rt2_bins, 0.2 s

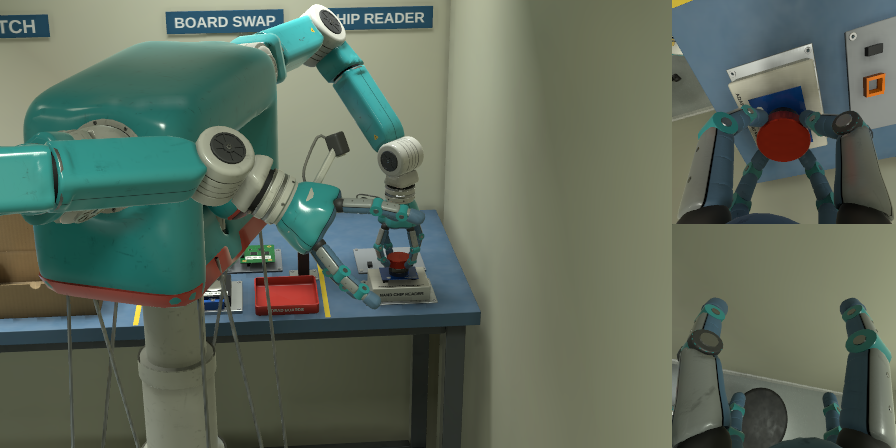R 425 -330 475, 84 22 -50, 6 -94 -32, 126, tips 0 -73 123, 72 0 123, 0 72 123, -72 0 123. L 245 535 77, 0 0 -100, -77 64 0, 45, tips 0 29 123, 29 0 123, 0 -30 123, -29 0 123. Base. Camera 705 -1465 993, -26 89 -38, 96 28 -1

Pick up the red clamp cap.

0 128 128 128 128 128 128 0 128 128 128 128 128 128 128 128 128 128 128 128 128 128 125 128 128 128 194 128 128 128 128 128 128 128 128 128 128 128 128 128 128 128
